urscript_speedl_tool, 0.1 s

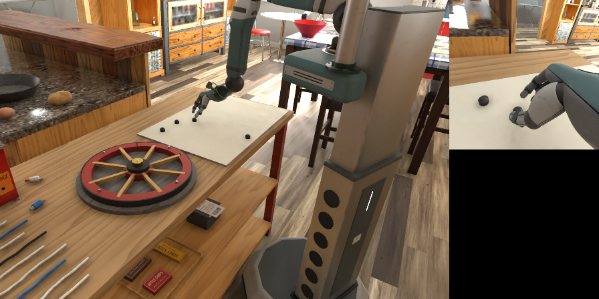R -100 567 1326, -53 83 -19, -34 0 94, 19, tips 15 23 124, 15 70 125, 7 44 74. Base. Camera 617, 2 49 87, 100 -5 0

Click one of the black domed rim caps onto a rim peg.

speedl(in_tool([-0.025, -0.001, 0.056, 0.00, 0.00, 0.00]), a=5)
rq_move(204)
set_thumb([0.000, 0.000, 0.000])
set_index([0.000, 0.000, 0.000])
set_middle([0.000, 0.000, 0.000])
set_base([0.000, 0.000, 0.00])
